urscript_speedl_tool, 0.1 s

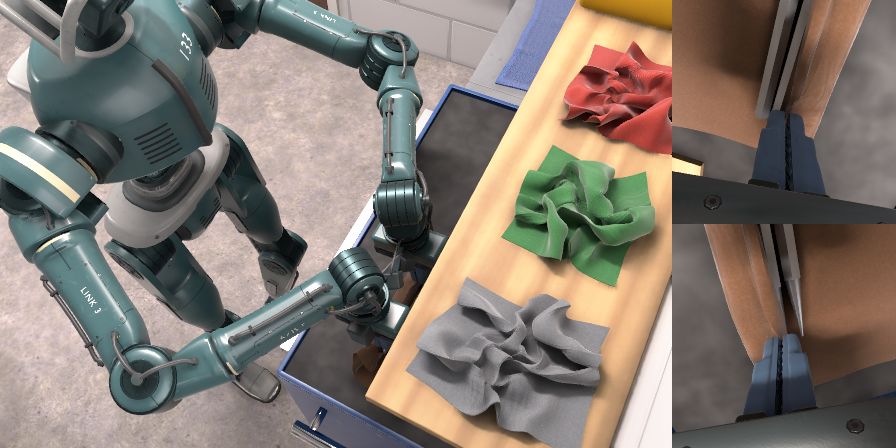R -40 986 356, 12 99 -8, 86 -14 -49, 2. L 25 983 467, 13 99 -7, -86 15 50, 2. Base. Camera 1417, -10 86 50, 99 12 0

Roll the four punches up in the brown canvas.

speedl(in_tool([-0.001, 0.052, 0.014, -0.11, 0.00, 0.01]), a=5) # right
rq_move(255) # right
speedl(in_tool([0.000, -0.052, 0.009, 0.11, 0.00, 0.01]), a=5) # left
rq_move(255) # left
set_base([0.000, 0.000, 0.00])
